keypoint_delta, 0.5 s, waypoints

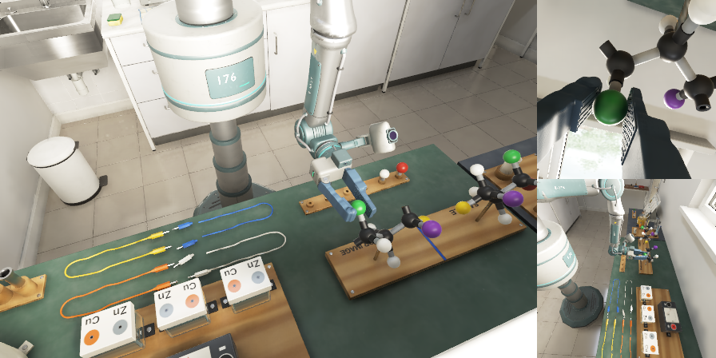R 178 501 372, 35 9 -93, 94 -1 35, 27. Base. Camera 683, -3 73 68, 100 4 0

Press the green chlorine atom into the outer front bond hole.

R503508489526500510476500492 B500500500
